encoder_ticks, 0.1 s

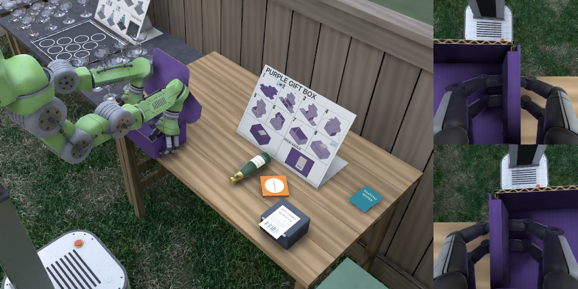R joints -10 21 48 15 54 -141 -26, 488 -130 799, -43 -7 -90, -2 100 -7, 5, tips 18 -11 129, 18 10 128, -18 11 128, -18 -10 128. L joints -11 19 52 12 51 -135 -28, 490 111 799, -40 8 -92, 2 100 7, 8, tips 18 12 128, 18 -11 128, -18 -11 128, -18 11 129. Torso joints 695. Base. Camera -205 -1194 2033, 49 53 -69, 73 -68 0
1939,2281,2590,2221,2666,447,1752,5,18,-11,129,18,10,128,-18,11,128,-18,-10,128,1918,2267,2636,2181,2629,507,1724,8,18,12,128,18,-11,128,-18,-11,128,-18,11,129,695,0,0,2048

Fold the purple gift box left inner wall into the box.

1942,2287,2587,2213,2670,445,1756,0,19,-1,121,18,-6,117,-18,-5,118,-18,7,116,1919,2260,2645,2182,2631,505,1726,5,18,12,128,18,-9,127,-18,-8,126,-18,7,126,695,27,5,2047
